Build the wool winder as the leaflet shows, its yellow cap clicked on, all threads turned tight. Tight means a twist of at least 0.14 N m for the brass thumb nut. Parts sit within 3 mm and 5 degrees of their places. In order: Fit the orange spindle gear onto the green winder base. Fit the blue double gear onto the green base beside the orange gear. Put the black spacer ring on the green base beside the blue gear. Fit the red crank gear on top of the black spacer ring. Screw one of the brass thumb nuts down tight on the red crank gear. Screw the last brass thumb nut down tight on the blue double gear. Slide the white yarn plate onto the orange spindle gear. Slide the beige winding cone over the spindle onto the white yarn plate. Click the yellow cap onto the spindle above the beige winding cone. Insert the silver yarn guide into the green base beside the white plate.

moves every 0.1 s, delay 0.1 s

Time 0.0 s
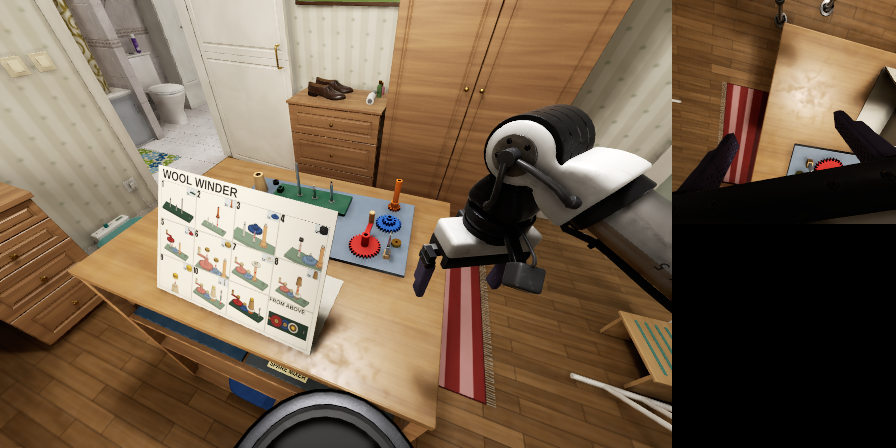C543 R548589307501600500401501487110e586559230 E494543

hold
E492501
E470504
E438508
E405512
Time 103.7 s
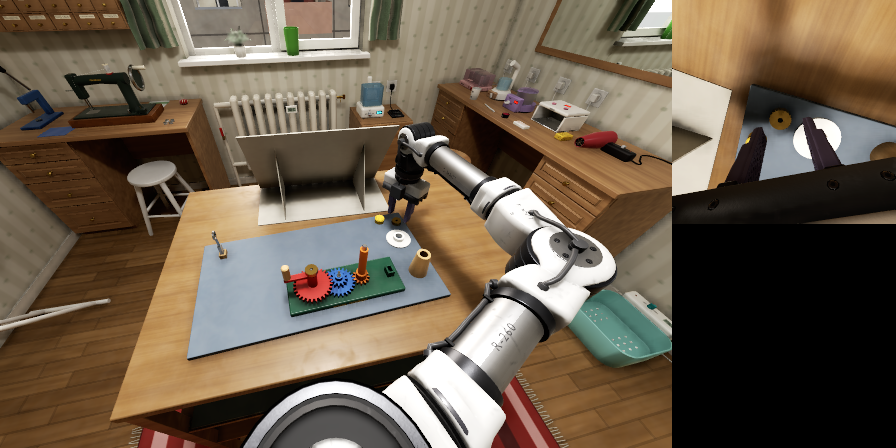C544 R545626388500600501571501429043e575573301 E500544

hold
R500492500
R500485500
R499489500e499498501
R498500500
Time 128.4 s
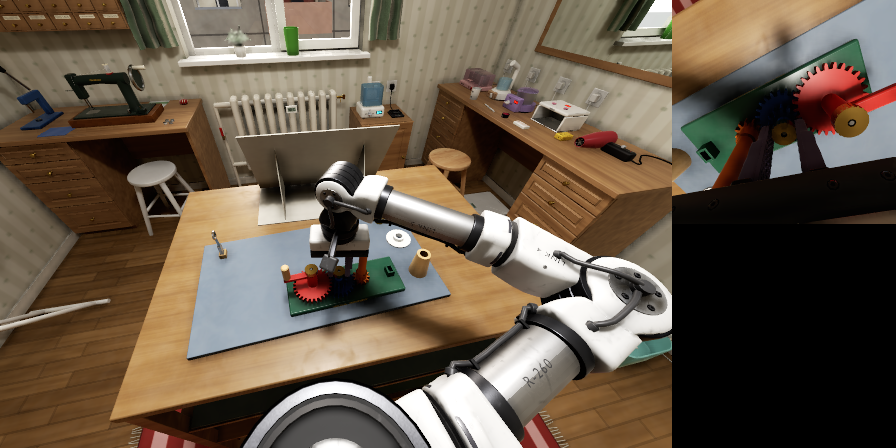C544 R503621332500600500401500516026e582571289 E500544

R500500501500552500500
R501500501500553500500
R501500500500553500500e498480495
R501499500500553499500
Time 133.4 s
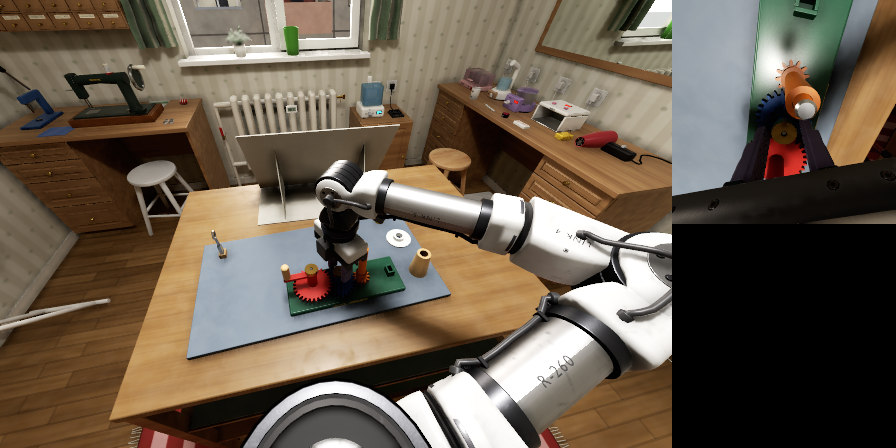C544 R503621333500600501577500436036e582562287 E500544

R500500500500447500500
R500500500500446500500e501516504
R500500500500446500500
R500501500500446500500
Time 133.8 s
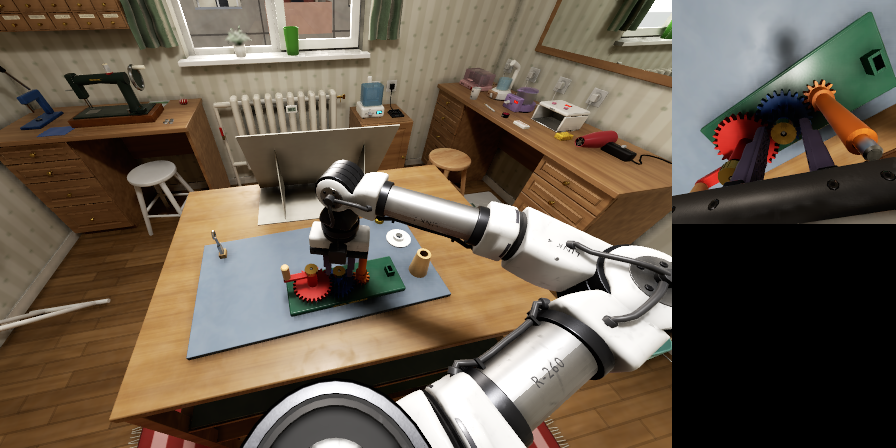C544 R503621333500600500599500510036e582569289 E500544

R500501500500446500500
R500500500500447500500e500516504
R500500500500447500500
R500500500500446500500
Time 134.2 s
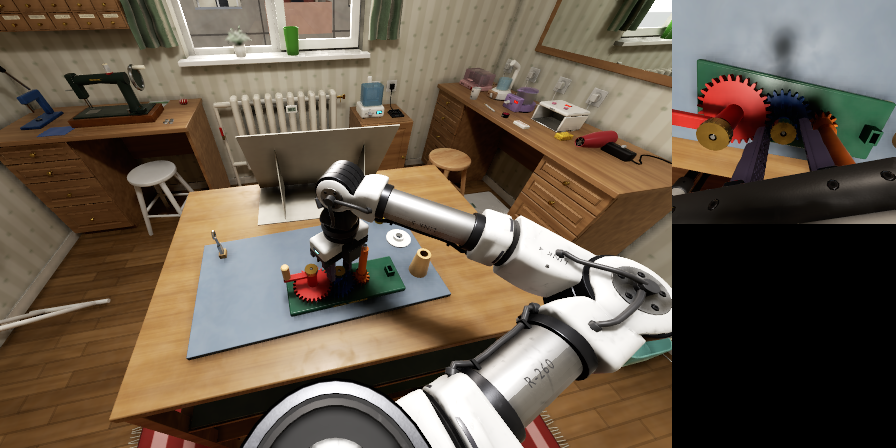C544 R503621333500600500562500578036e582576290 E500544

R500500500500446500500e501494498
R500500500500446500500
R500500499500447500500
R500500500500447500500e500501500
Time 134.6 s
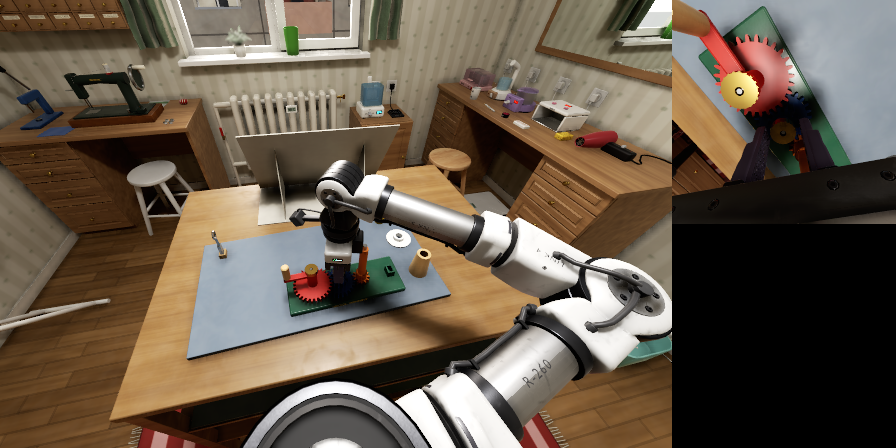C544 R503621333500600501486500599036e582576291 E500544

R500500500500446500500e500490498
R500500500500446500500
R500500500500446500500
R500500500500446500500e499501501
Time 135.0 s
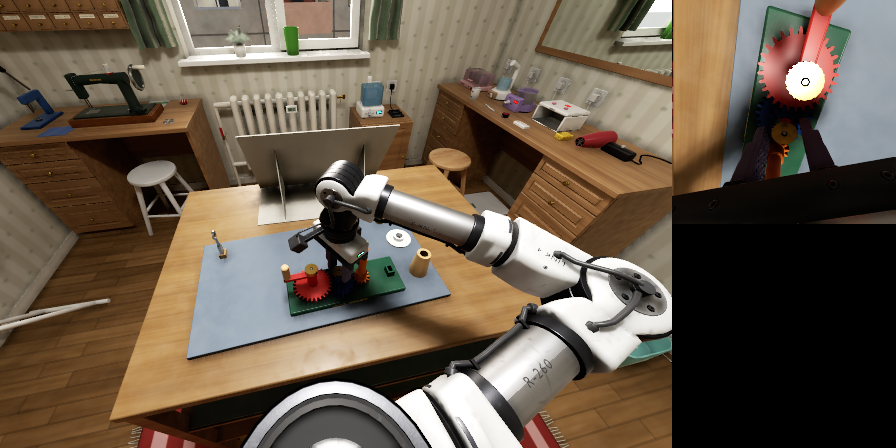C544 R503621333500600501419500559036e582576290 E500544

R500500500500447500500e499492499
R500500500500447500500
R500500500500446500500
R500500500500446500500
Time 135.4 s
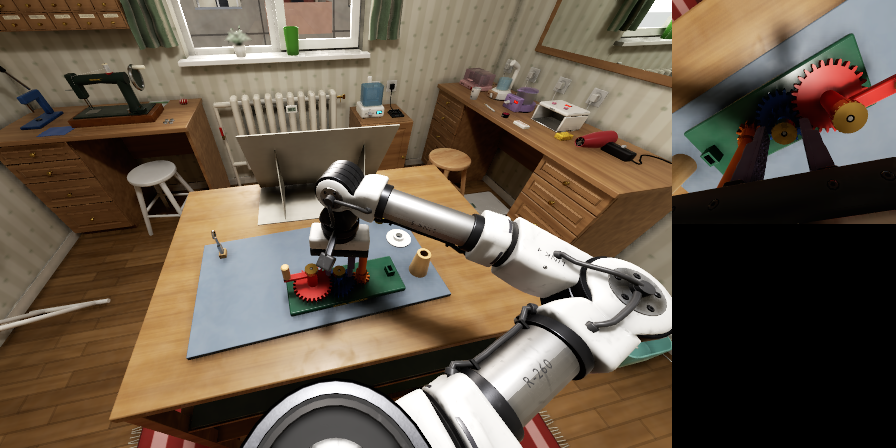C544 R503621333500600501401500483036e582576290 E500544

R500500500500446500500
R500500500500455500500
R500500500500475500500
hold
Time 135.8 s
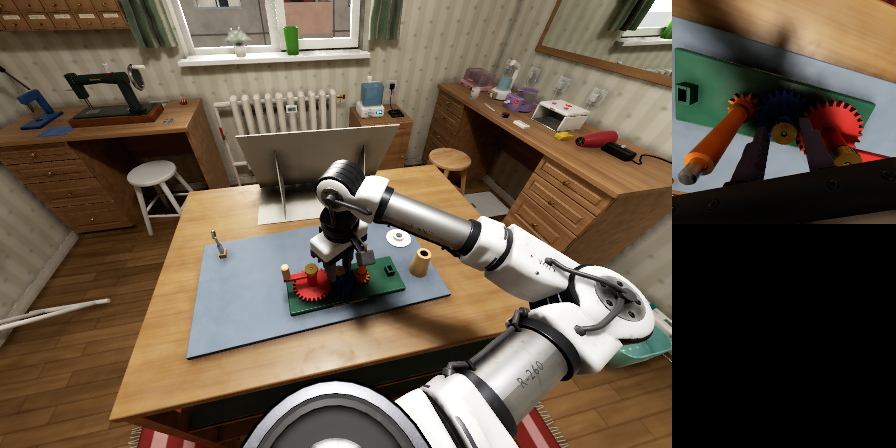C544 R503621333500600501435500424036e582580291 E500544

hold
R500500500500500499464
hold
hold
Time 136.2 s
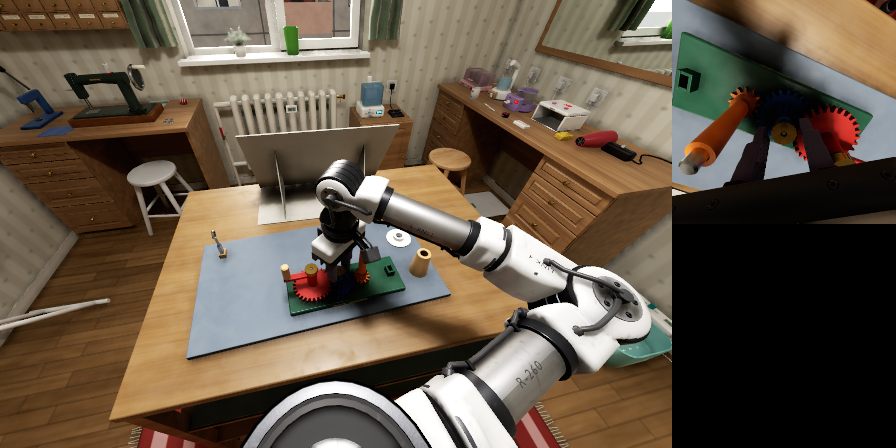C544 R503621333501600501438501422036e582580292 E500544

hold
hold
hold
R500500500500506500500
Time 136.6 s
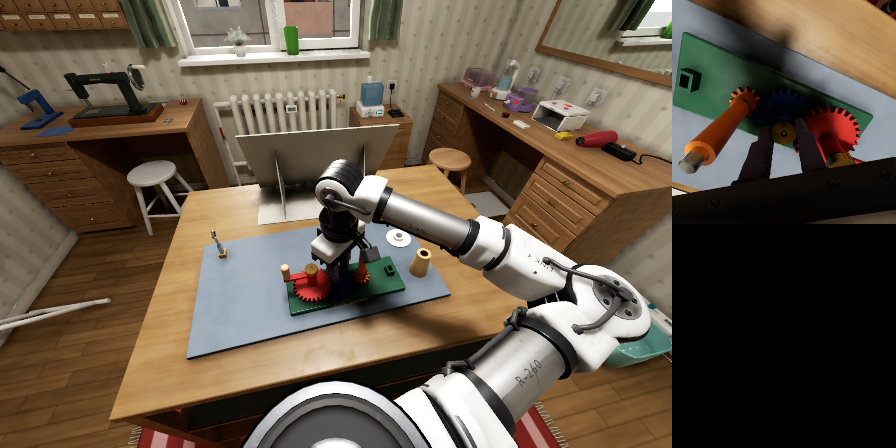C544 R503621333501600501438501422026e582580292 E500544

R500500500500518500500
R500500500500532500500
R500500500500543500500
R500500500500550500500
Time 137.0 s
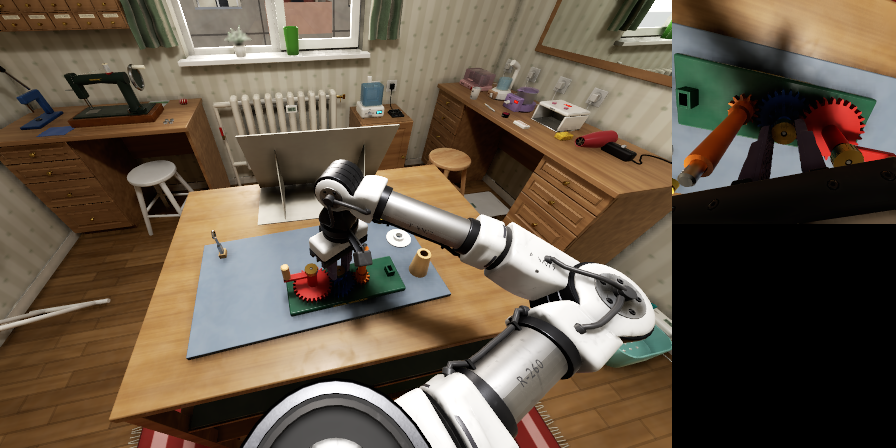C544 R503621333501600500415501447026e582577291 E500544

R500500500500552500500
R500500500501553500500
R500500500501553500500
R500500500500553500500
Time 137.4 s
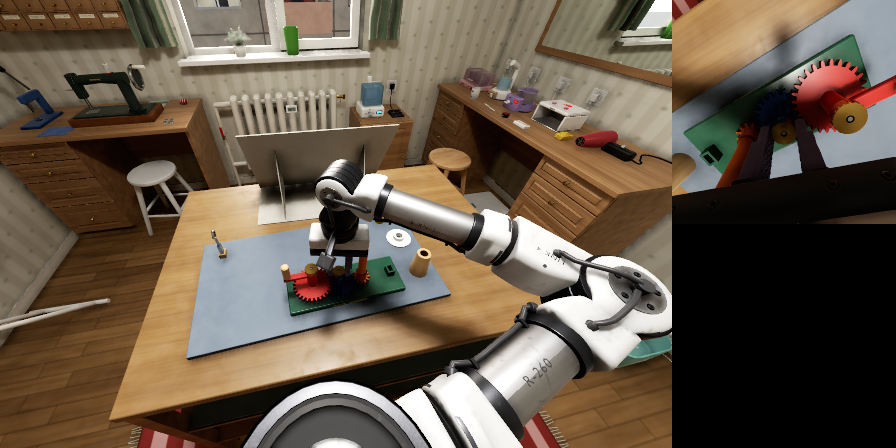C544 R503621333500600501403500522026e582571289 E500544

R500500500500552500500
R500500500500552500500
R500500500500553500500
R501500500500553500500
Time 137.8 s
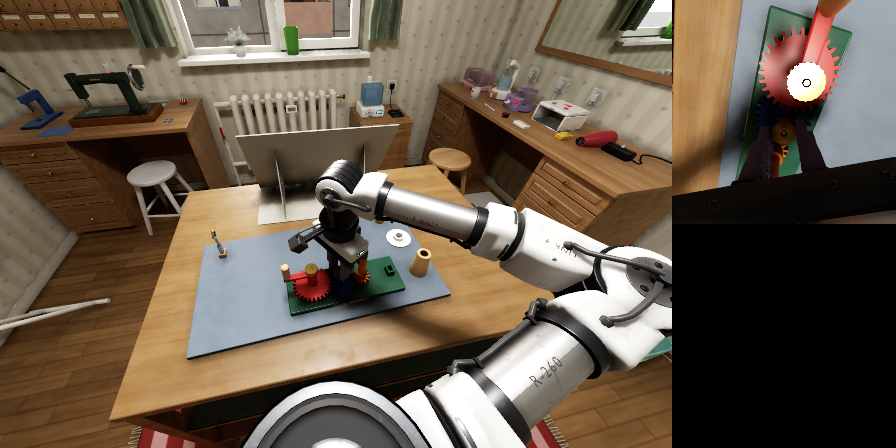C544 R503621333500600500447500585026e582565288 E500544

R501500500500553500500
R501499500500553500500
R501499500500553500500
R501499500500552499500
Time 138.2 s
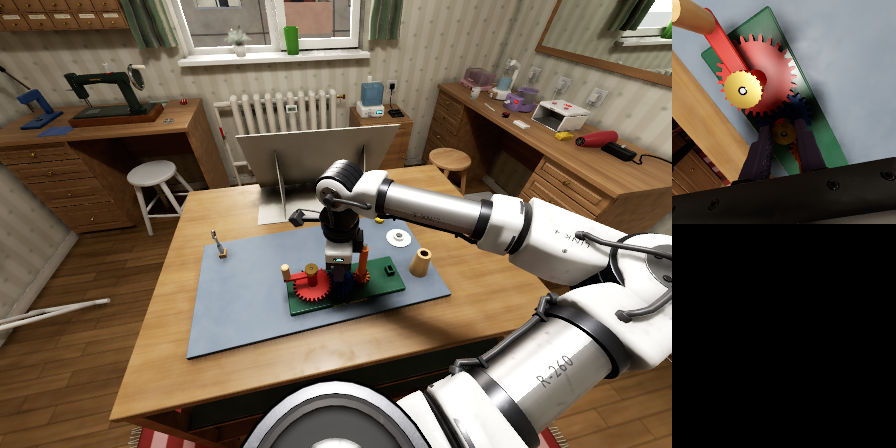C544 R503621332500600500523500597026e581558286 E500544

R501499500500552499500
R501499500500553500500e496488498
R501499500500553500500e501502500
R501499500500553499500
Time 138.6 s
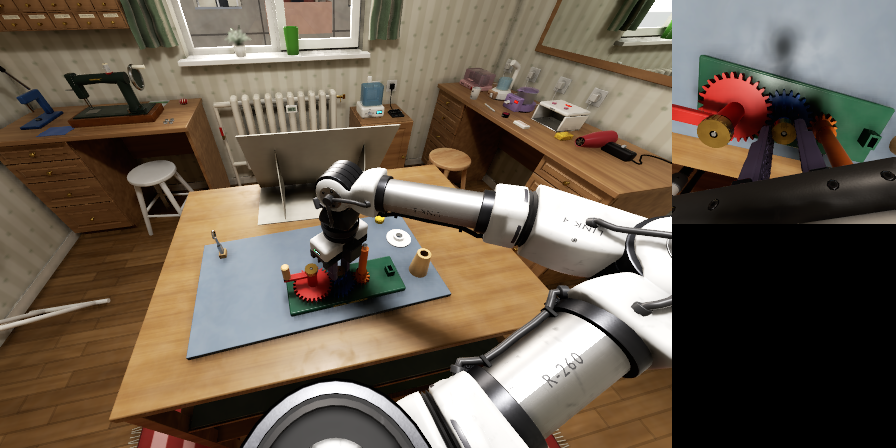C544 R503621332500600500585500553026e580554285 E500544

R500499500500553499500e500500501
R500499500500553500500e501504501
R501499500500552500500
R501499500500552500500e500499499
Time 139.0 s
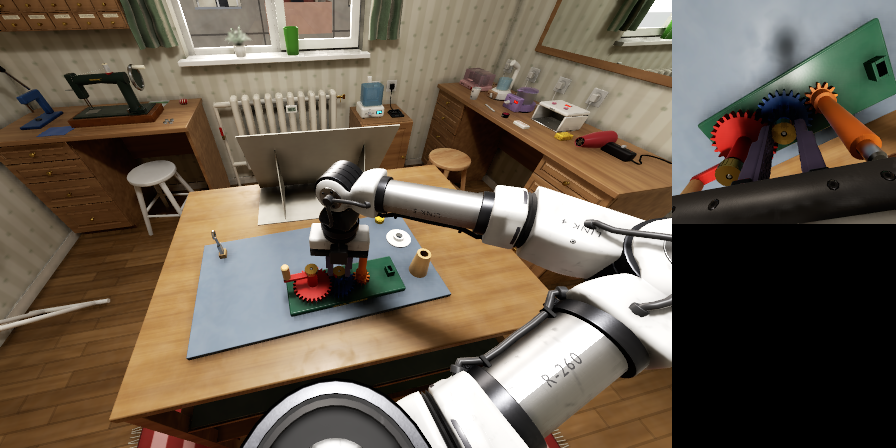C544 R503621332500600500597500477026e579553285 E500544

R501499500500553500500e500502500
R500499500500553500500e499498500
R500499500500553499500e500502502
R500499500500553500500
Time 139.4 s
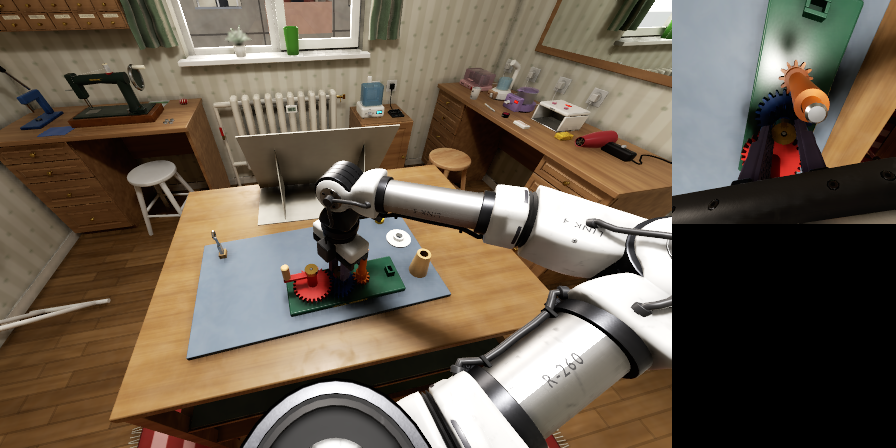C544 R503621332500600500553500415026e580554285 E500544

R501499500500552500500
R501499500500544500500e495485497
R501499501500525500500
hold
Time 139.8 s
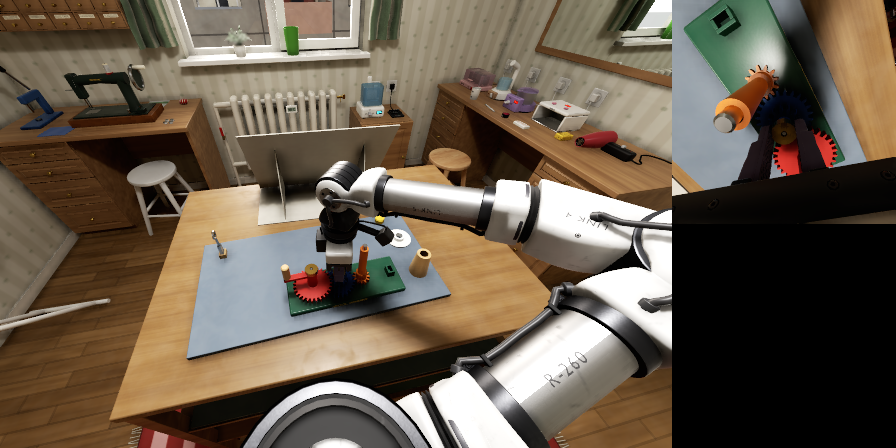C544 R503622332500600500487500401026e579549284 E500544

hold
R500499501500500500510
hold
hold
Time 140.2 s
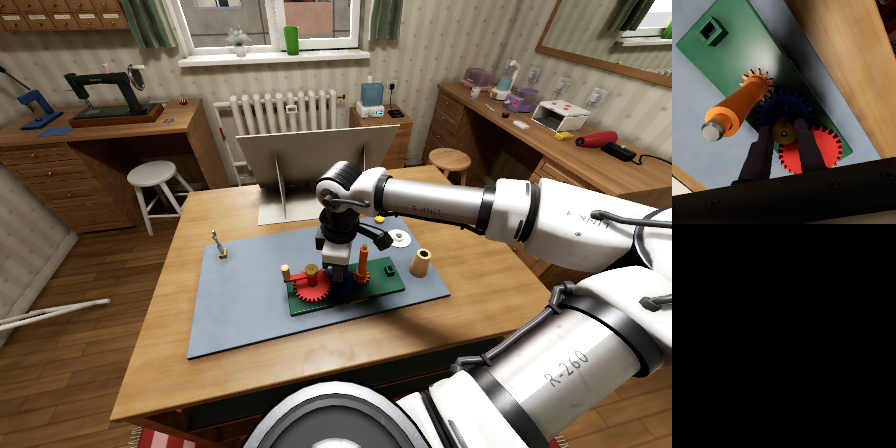C544 R503622332500600500484500401027e578549284 E500544

hold
R500500500500499500500
R500500499500493500500
R500501499500485500500
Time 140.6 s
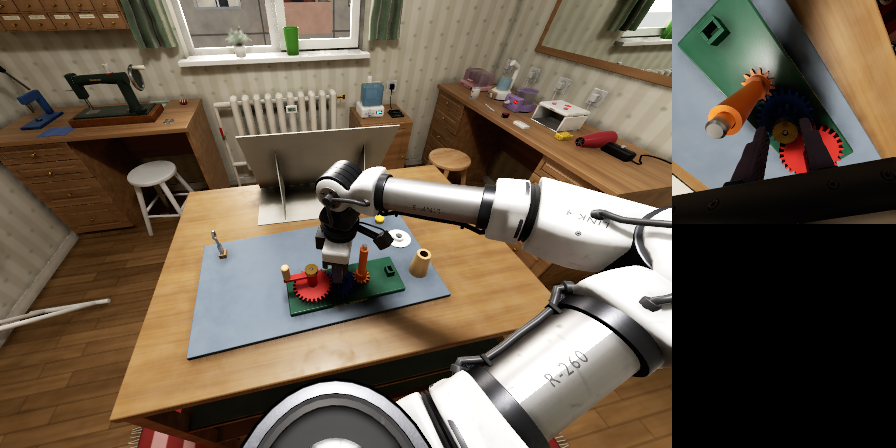C544 R503621333500600500488500401036e579549284 E500544

R500501500500471499500
R500500500500457499500
R500500500500449500500e506521504
R500500500500448500500
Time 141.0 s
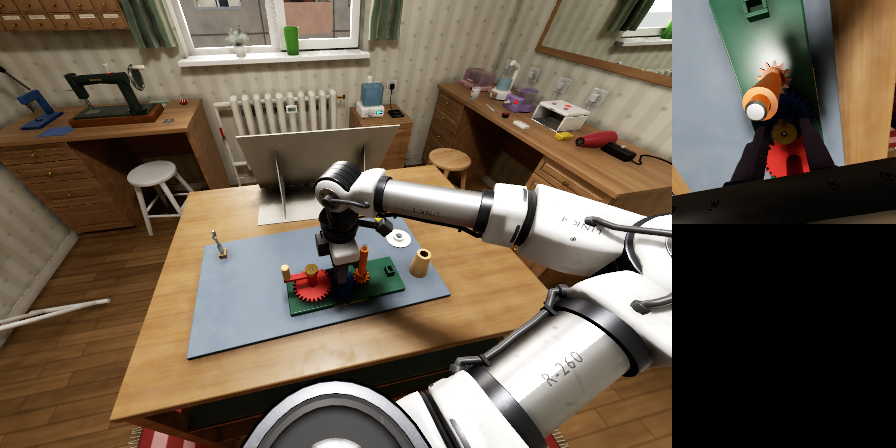C544 R503621333501600501544500410036e580555286 E500544

R500501500500448500500
R500500500500447500500
R500500500500447500500
R500500500500448500500e502518504
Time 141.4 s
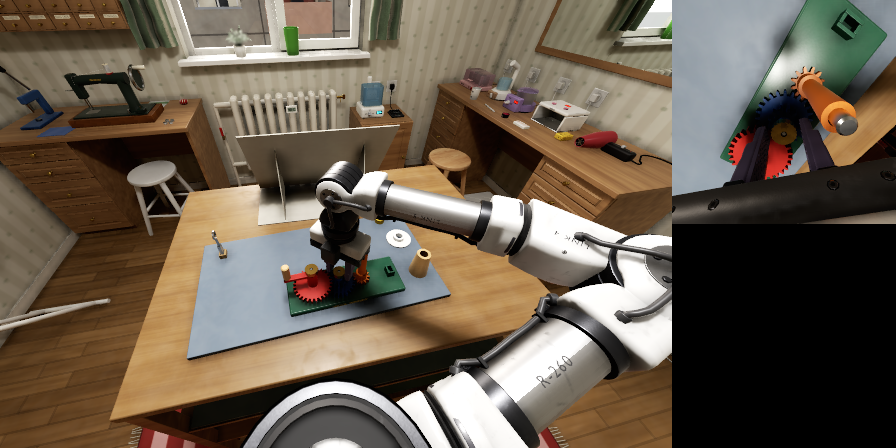C544 R503621333500600501595500468036e582562287 E500544

R500500500500448500500
R500500500500448500500
R500500500500448500500
R500501500500447499500
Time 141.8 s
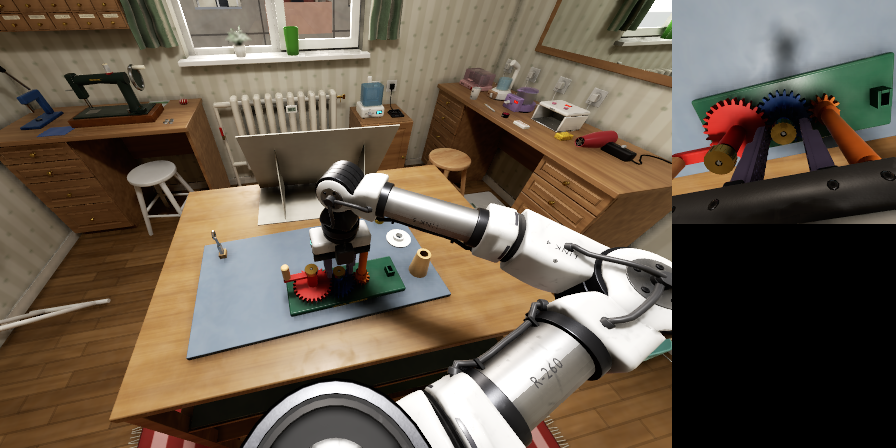C544 R503621333500600501590500544036e582569289 E500544

R500501500500447500500e500517504
R500500499500448500500
R500500500500448500500
R500500500500447500500
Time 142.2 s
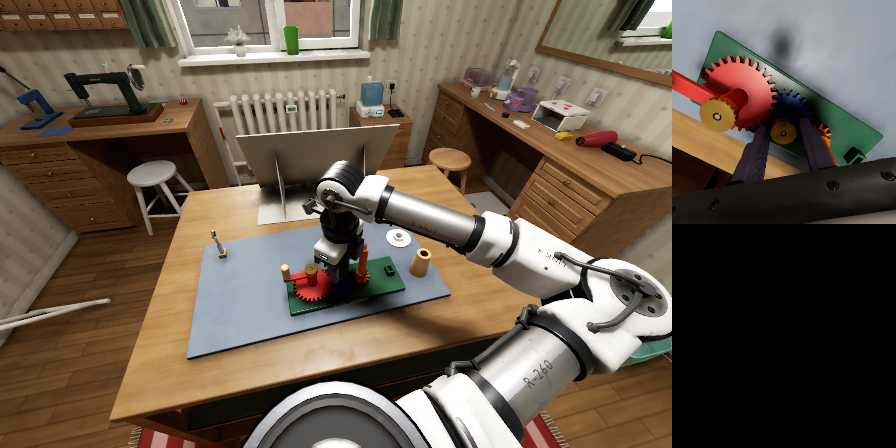C544 R503621333500600501533499594036e582575290 E500544

R500500500500448500500e500496499
R500500500500448500500
R500500500500448499500
R499500500500447500500e498505503
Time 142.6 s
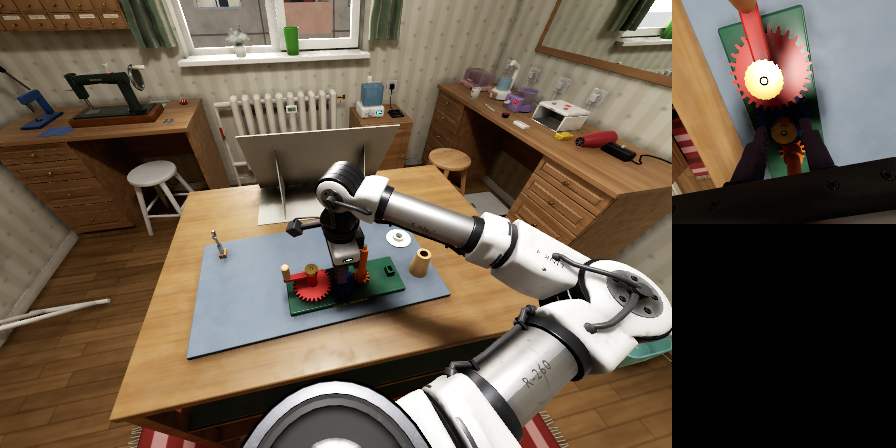C544 R503621333500600501457499590036e582576291 E500544

R500500500499447500500e501491498
R500500500500448500500
R500500500500448500500
R500500500500447500500e499507502
